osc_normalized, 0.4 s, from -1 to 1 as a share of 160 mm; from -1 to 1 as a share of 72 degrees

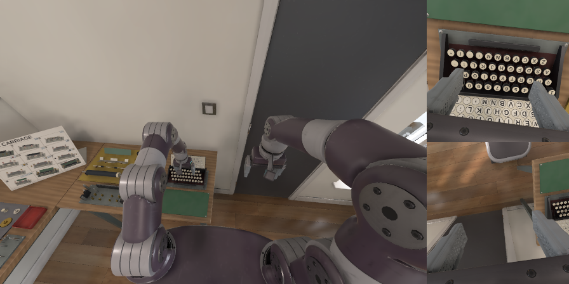R 320 -139 442, 0 0 -100, 0 100 0, 94. L 494 222 123, 0 0 -100, 9 100 0, 94. Base. Camera 20 7 929, 67 6 -74, 9 -100 0

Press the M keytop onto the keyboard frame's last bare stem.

[0.004, 0.002, -0.001, 0.000, 0.000, 0.000, -1.00, 0.088, 0.108, 0.352, -0.003, 0.000, -0.055, -1.00, -0.002, 0.000, 0.000]
